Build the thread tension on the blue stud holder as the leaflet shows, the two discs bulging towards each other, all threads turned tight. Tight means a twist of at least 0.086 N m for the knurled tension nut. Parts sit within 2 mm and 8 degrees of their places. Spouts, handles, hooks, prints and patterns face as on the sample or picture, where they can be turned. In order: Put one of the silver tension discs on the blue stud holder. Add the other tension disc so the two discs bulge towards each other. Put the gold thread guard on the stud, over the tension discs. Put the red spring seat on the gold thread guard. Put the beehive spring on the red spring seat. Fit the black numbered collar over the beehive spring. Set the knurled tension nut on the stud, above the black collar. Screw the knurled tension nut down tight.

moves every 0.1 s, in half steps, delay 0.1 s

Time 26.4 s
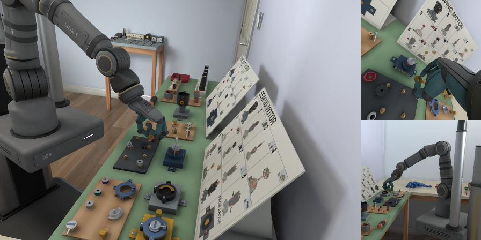C527 R489586387499600501591501458008t515524590i515553591m505537556e398505422

R587494511e556520456
R564500508e542518468
R540502505
R523502502499500499500
hold
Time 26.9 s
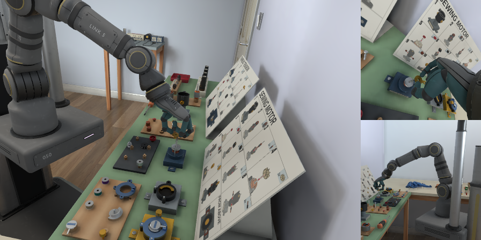C527 R504585390500600500591501458008t515524590i515553591m505537556e408509414

hold
hold
hold
R499504501500502500500
R497508503500504500500
R497518503500506500500
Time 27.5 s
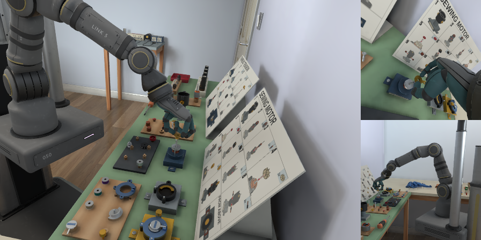C527 R504586390500600500590500457008t515524590i515553591m505537556e409509414

R499528501
R497534500
R500536500
R499532499
R500526500
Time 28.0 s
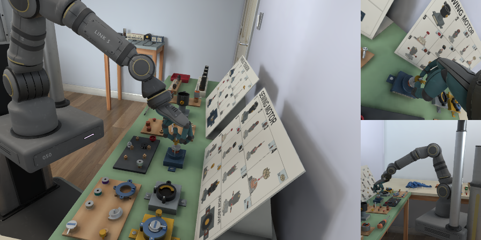C527 R504592390500600500590500455008t515524590i515553591m505537556e411510414

R500516500
Rt499502499i501496499m500501499
hold
hold
hold
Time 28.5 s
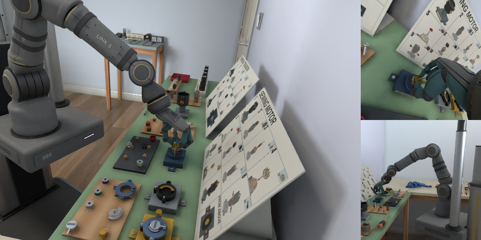C527 R504594390500600500590500455008t514524590i515553592m505538555e411511414

hold
hold
hold
hold
hold
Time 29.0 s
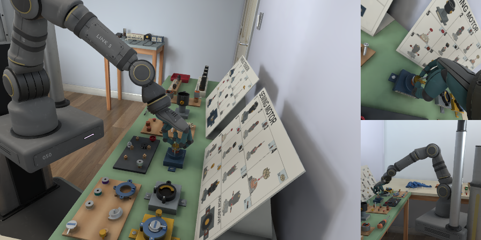C527 R504594390500600500590500455008t514524590i515553592m505538555e411511414

Ri500497498
Rt500501500i500499500
Rt500499500i500501500
Rt500498500i500502500
Rt500497500i500503500
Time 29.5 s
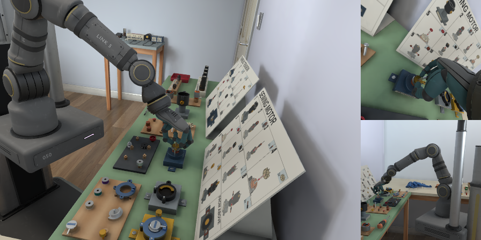C527 R504594390500600500590500456010t514523590i515553592m505538555e411511414

Rt499496500i499506500m500499503
Rt500497500m500500505
Rm500500505
R500496497m500500504
R500482497m500499503
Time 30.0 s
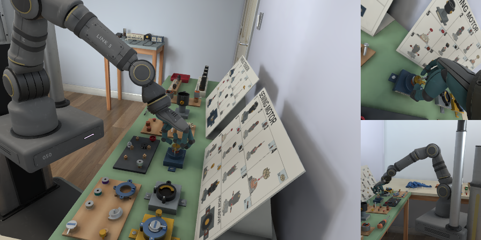C527 R504594390500600500590500456016t514520590i514559592m505537560e411511414

R496466502
R482450519
R463448539
R442474564500498500500
R427512580
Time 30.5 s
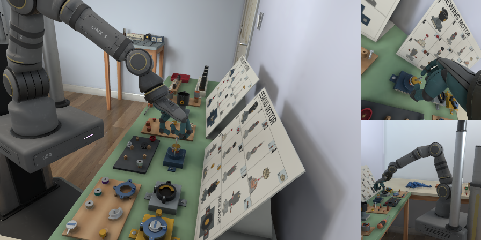C527 R500586395500600500590500456016t514520590i514559592m505536562e405507419

R426550581501496501500
R434570569
R450568552
R466552536500498500500
R479532525500498500500
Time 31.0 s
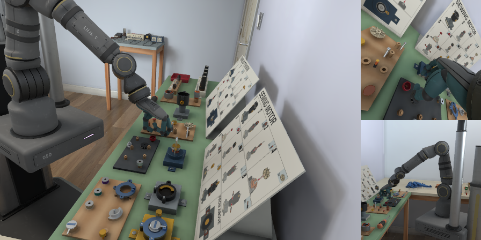C527 R488597408500600500590500457016t514520590i514559592m505536562e399505425

R488518513
hold
hold
hold
hold
R501510499
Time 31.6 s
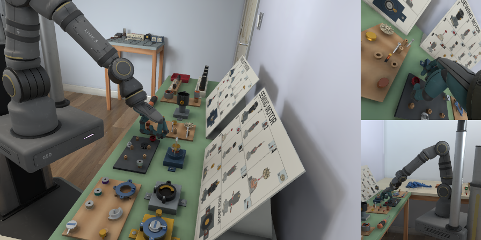C527 R486599409500600500591500458016t514520590i514559592m505536562e399505425

R500518500
R501518501
hold
hold
hold
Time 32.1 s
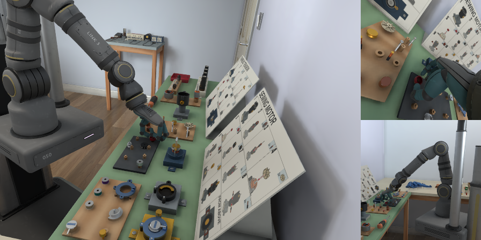C527 R487602410500600500591500458016t514520590i514559592m505536562e401506424

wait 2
Rt501505500i501495500
hold
Rt500504500i500495500
Rt500501500i500495500
Rt499497500i500495500
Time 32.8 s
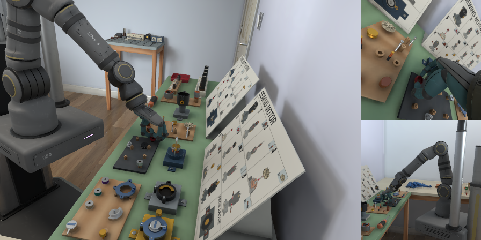C527 R487602410500600500591500458009t515523591i515554592m505536562e401506424

Rt499498500i500499500
Rt500502499i500498499
Rt501504498i501498498m500500498
Rt501505498i501497498m500500497
Ri501496499
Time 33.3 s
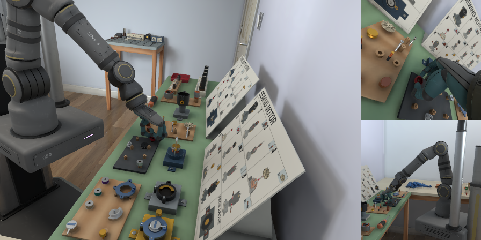C527 R487602410500600500591500458008t515524590i515552592m505536561e401506424

R500492497t500503500m500500497
R500480497
R507460490i500496498m500500497
R518438478
R536424460
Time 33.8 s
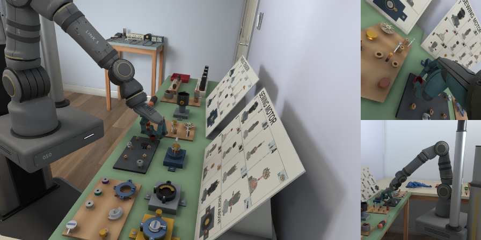C527 R487599409500600500591500458008t515524591i515552592m506536557e399506425

R554420441
R566432425t500503498m500501499
R573452418
R566472422
R554488435
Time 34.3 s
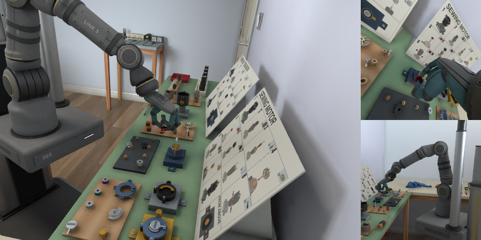C527 R498585397500600500591500458008t515524591i515552592m505537555e404507420

R536498454
R523500473
hold
hold
hold
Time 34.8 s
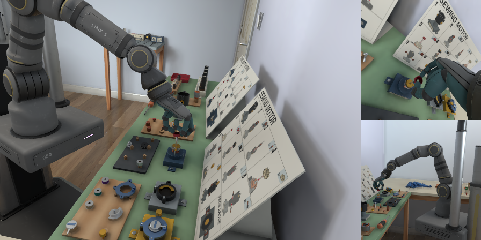C527 R504585390500600500591500458008t515524591i515552592m505537555e408509416

hold
R499506501
R497514503
R499524501
R500534500
R500538500
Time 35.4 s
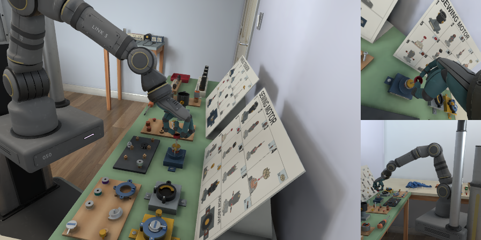C527 R504587390500600500591500458008t515524591i515552592m505537555e409509415

R499538499
R499526499
hold
hold
hold
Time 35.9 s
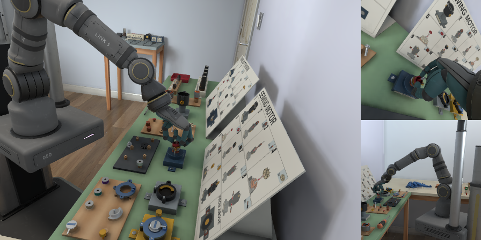C527 R504593390500600500591500458008t515524591i515552592m505537555e411510415

Rt500502499i500497499
Rt500501500i500499500
Rt500499500i500501500
Rt500498500
Rt500497500i500502500
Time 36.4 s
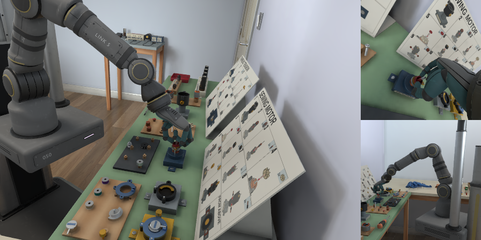C527 R504593390500600500591500458009t515524591i515553592m505537555e411510415

Rt500497500i500503500
Rt499496500i499504500
Rt499499500i499505500m500500503
Rm500500505
Rm500500505
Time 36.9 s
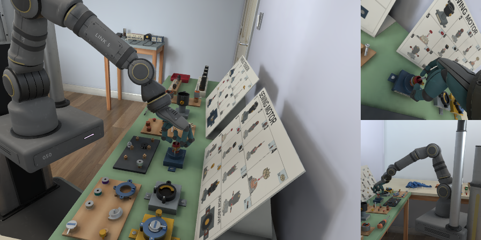C527 R504593390500600500591500458015t514519591i514558592m505537556e411510415

R501498499500498500500m500500504
R501488499500490500500
R499476499500480500500m500500502
R489460503501470499500
R473450508503460500500
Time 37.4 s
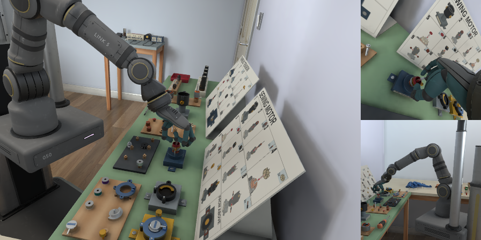C527 R504591390500600499593500463015t514520591i514559592m505537562e409510413

R445460517503454500500e436482494
R420478526500450500500
R405506531500448500500
R398528532500448500500
R398546532500448500500
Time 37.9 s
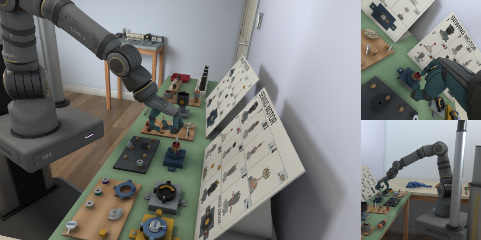C527 R492586394500600500600500493015t514520591i514559592m505537562e397506416

R402556531500448500500
R414558526500448500500
R428552523500450500500
R448540517501452499500
R464528512501456499500
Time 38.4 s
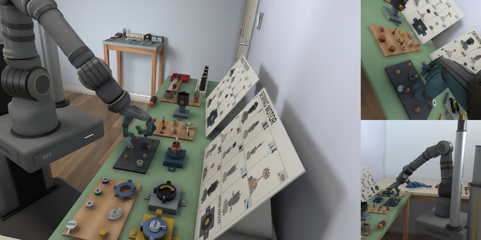C527 R475596400500600500596500527015t514520591i514559592m505537562e394505421

R478518506500468500500
hold
hold
hold
hold
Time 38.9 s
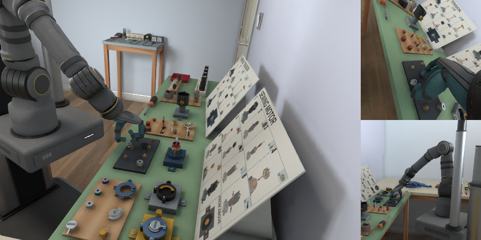C527 R471599401500600500590500543015t514520591i514559592m505537562e393506416

R499510499t500502500i500497500
R499518501t501505499i501495498m500500499
R499524501t500502500i500498500m500499500
R499522501t501505498i501495498m500500499
R500516500t500499500i500501500m500500501
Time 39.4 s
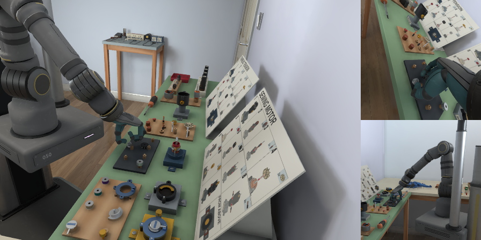C527 R471601401500600500590500543011t514523590i514556591m505537562e393506413

hold
hold
R500502500
hold
hold
Rt500502500i500498500
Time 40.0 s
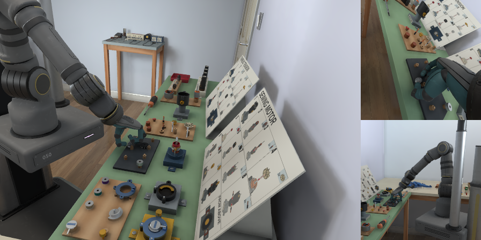C527 R471603401500600500590500543012t514522590i514556591m505537563e392507411

Rt500505500i500496500
Ri500496500
Ri500496500
Ri500495500
hold
Rt500502500i500495500
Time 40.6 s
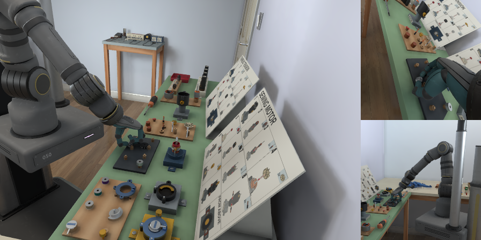C527 R471603401500600500590500543004t514527590i515551591m506537563e392507411

Rt500498500i500499500
Rt500500499i500499499m500500499
Rt501502498i501498498m500500497
Rt501503499i501496499
Rm500500497
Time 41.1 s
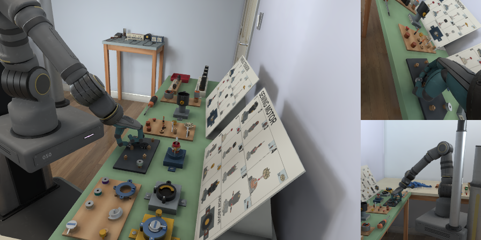C527 R471603401500600500590500543003t514527590i515548591m506537561e392507411

R501498499t500503499m500500497
R500486497t500504499
R503472497i500496498m500500497
R514450494
R534434488
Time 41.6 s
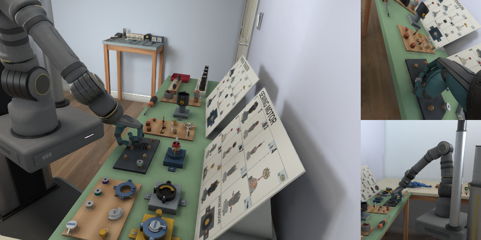C527 R471601401500600500590500543003t514527590i515548592m506537557e393506414

R563424480
R588424471
R607434463
R615448460
R615468460
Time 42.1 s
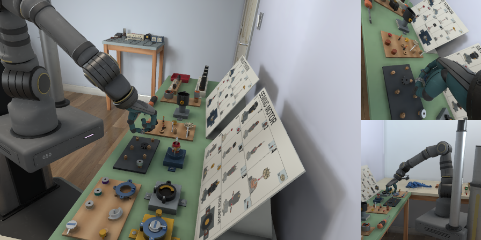C527 R483588397500600500590500543003t514527591i515548592m506537556e395507409

R609484463
R590496470
R566502477
R541504486
R522502491
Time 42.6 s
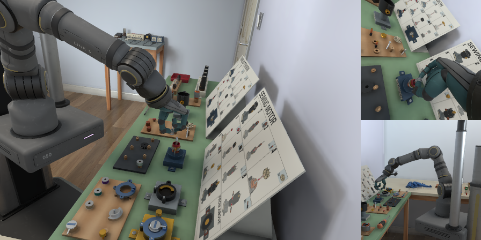C527 R502584391499600500590501543003t514527591i515548592m506537556e407516397

hold
hold
hold
hold
R499508501
R499516504
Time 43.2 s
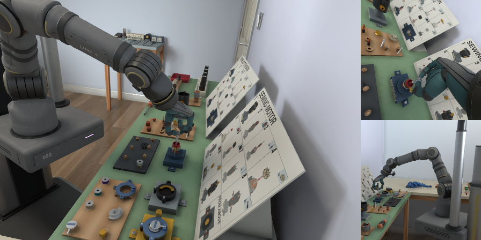C527 R505585390500600500590500543003t514527591i515548592m506537556e410517396

R497522503
R499522501
R500522500
R500522500
R500522500
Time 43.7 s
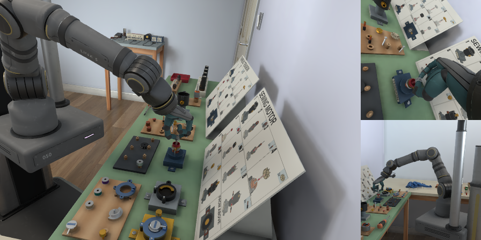C527 R505588390500600500590500543003t514527591i515548592m506537556e410518395

R500522500
hold
hold
hold
hold
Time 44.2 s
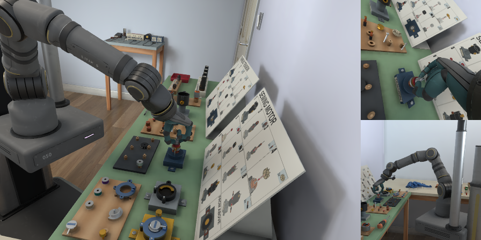C527 R505592391500600500590500543003t514527591i515548592m506537556e411519394

hold
Rt500502499i500498499
Rt500501500i500499500
Rt500499500i500501500
Rt500498500i500502500
Rt500497500i500503500
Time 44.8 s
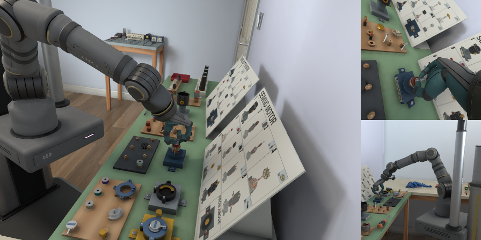C527 R505592391500600500590500543005t514526591i515549592m506537556e411519394

Rt500497500i500503500
Rt500492500i499510499m500500503
R500500497t500493501i499510500m500500504
Rt500496500m500500505
Ri499503500
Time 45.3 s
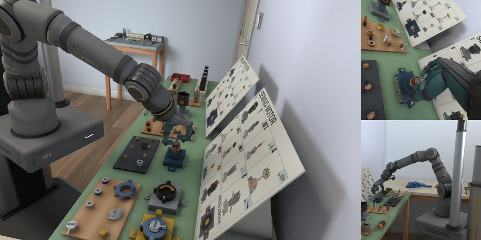C527 R505592390500600500590500543018t514518591i514559592m506537560e411519394

R500496500500496500500m500500503
R500488500500488500500
R497478500500478500500
R496466502500468500500
R483462506500462500500
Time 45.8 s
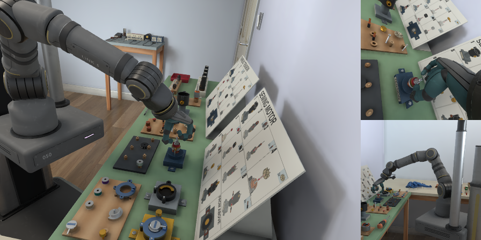C527 R505590391500600500587500549018t514518591i514560592m506537562e411520393

R466464515501458499500
R448476522500456500500
R434494531500454500500
R429514534501452501500
R429534534501452501500
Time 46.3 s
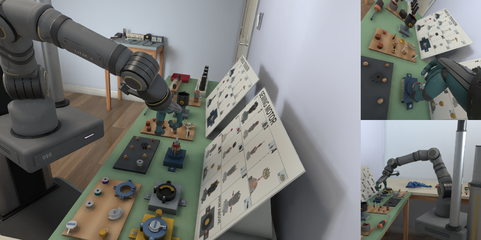C527 R497585394500600499570500571018t514518591i514560592m506537562e408519392

R437546531501452501500
R444554527501452501500
R455552521501452501500
R462548516500454500500
R471536513500456500500
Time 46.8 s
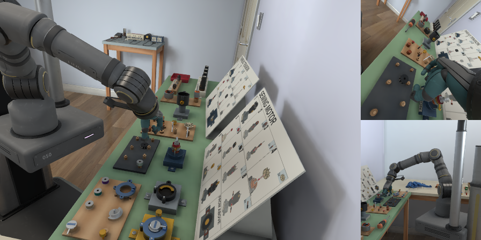C527 R486594400500600500544500590018t514518591i514560592m506537562e404520389

R479526510500460500500
R486516506500468500500
R493510504500478500500
hold
hold
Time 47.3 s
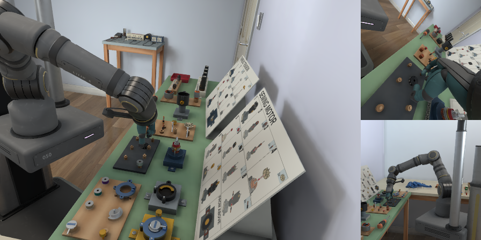C527 R482599402500600500522500598018t514518591i514560592m506537562e407524385

hold
R499500499
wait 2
R497510500
R496520502
R496526502
R499526501
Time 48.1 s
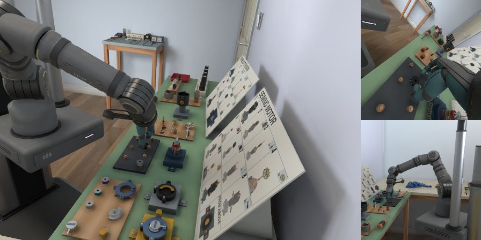C527 R482600402500600500521500598018t514518591i514560592m506537562e407525385

R500518500
hold
hold
hold
hold
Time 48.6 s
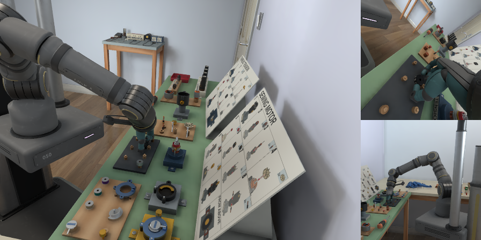C527 R481604402500600500521500598018t514518591i514560592m506537562e408526384

Rt501505500i501495500
hold
Rt500504500i500495500
Rt500502500i501495500
Rt499498499i500499499
Rt500500499i501498499m500500498
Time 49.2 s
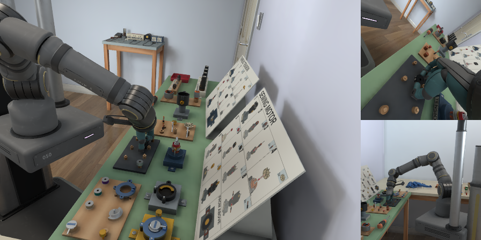C527 R481604402500600500521500598011t514522591i515555592m506537562e408526384

Rt500502499m500500497
Rt500504499i500497499
R500494500m500500497
R500484500i500496499
R503468497500506500500m500500497
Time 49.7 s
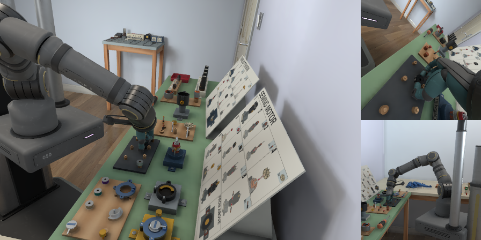C527 R481604402500600500521500598010t514523590i515554591m506537559e407526384

R506448494500514500500
R521430487500524500500m500500498
R540420478501532501500
R563420469501538501500
R578432461500542500500
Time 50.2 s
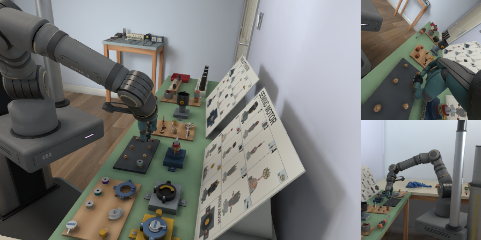C527 R485592400500600500533500594010t514523591i515554592m506537556e407522388

R585450457500544500500
R585470457500546500500
R575486461500544500500
R560496469500542497500
R540500478500534497500
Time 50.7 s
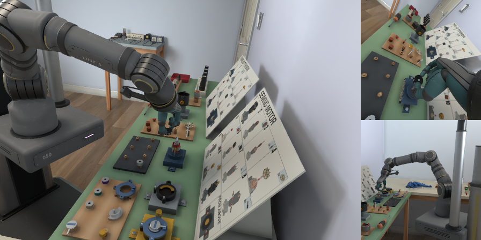C527 R499585393499600500557500582010t514523591i515554592m506537556e413524388

R524500487
hold
R504500496
hold
hold
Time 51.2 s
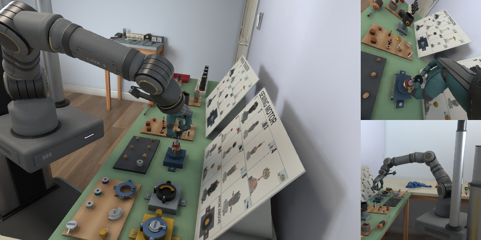C527 R505585390500600500568500573010t514523591i515554592m506537556e415525389

R499508501
R499514501
R499518501
R500518500
R500520500
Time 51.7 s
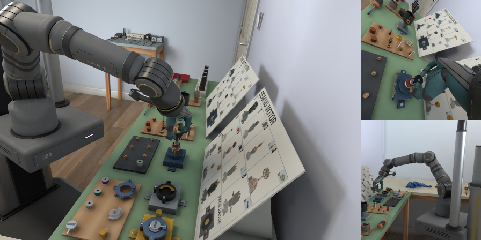C527 R505587390500600500568500573010t514523591i515554592m506537556e415526388

R500522500
hold
hold
hold
hold
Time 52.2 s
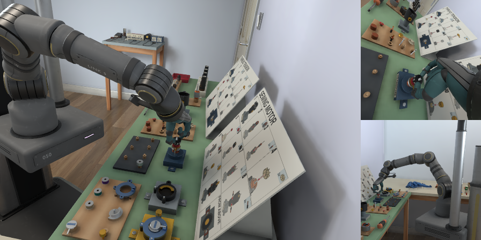C527 R505590390500600500568500573010t514523590i515554592m506537556e415526388

Ri500498499
Rt500500501i500499500
Rt500499500i500501500
Rt500498500i500502500
Rt500497500i500503500
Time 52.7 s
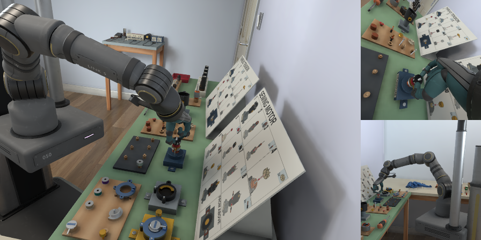C527 R505590390500600500568500573011t514522591i515555592m506537556e415526388

Rt500496500i500503500
Ri499504500m500500502
Rm500500504
Rm500500505
Rm500500504
